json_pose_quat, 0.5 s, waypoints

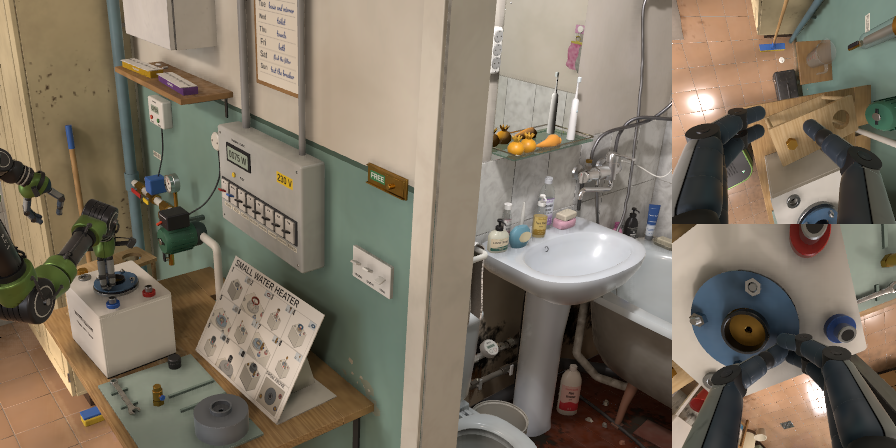R 514 69 237, -1 -1 -100, -51 -86 1, 0, tips 0 -4 142, 12 1 143, -12 8 146. L 550 440 321, 31 14 -94, 87 -44 22, 42, tips 0 30 146, 12 -28 146, -12 -29 147. Base. Camera -408 -1610 1207, 68 62 -40, 67 -74 1
{"right": {"position": [0.514, 0.069, 0.237], "rotation": [0.006, 0.965, -0.263, -0.006], "gripper": 0.000, "thumb": [0.000, -0.004, 0.142], "index": [0.012, 0.001, 0.143], "middle": [-0.012, 0.008, 0.146]}, "left": {"position": [0.550, 0.440, 0.321], "rotation": [0.025, 0.831, 0.529, 0.173], "gripper": 0.042, "thumb": [0.000, 0.030, 0.146], "index": [0.012, -0.028, 0.146], "middle": [-0.012, -0.029, 0.147]}, "base": [0.000, 0.000, 0.000]}

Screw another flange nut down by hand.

{"right": {"position": [0.512, 0.069, 0.238], "rotation": [0.001, 0.963, -0.270, -0.001], "gripper": 0.015, "thumb": [0.000, -0.018, 0.146], "index": [0.012, 0.013, 0.146], "middle": [-0.012, 0.016, 0.147]}, "left": {"rotation": [0.024, 0.831, 0.529, 0.173], "thumb": [0.000, 0.030, 0.145], "index": [0.012, -0.029, 0.146]}}
